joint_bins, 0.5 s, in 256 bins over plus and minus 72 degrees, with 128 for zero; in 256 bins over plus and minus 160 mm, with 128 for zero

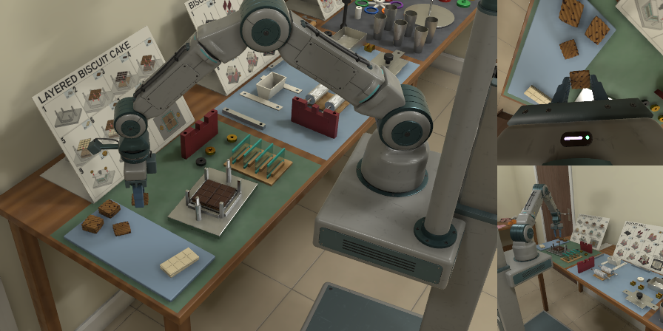R joints -25 48 5 86 -5 46 1, 579 277 896, 1 1 -100, 51 -86 0, 39. Torso joints 555. Base. Camera -145 1244 1982, 32 -70 -64, -91 -42 1

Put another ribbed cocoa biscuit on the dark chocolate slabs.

131 106 118 169 138 110 153 80 128 128 128 128
